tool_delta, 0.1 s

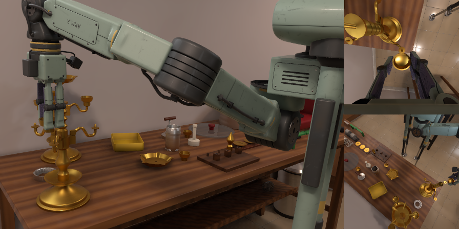R -275 206 726, 0 100 0, 73 0 -68, 40. Base. Camera 467, 1 24 97, 100 -6 0

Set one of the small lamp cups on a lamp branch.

R508500518500500500485 B500500500
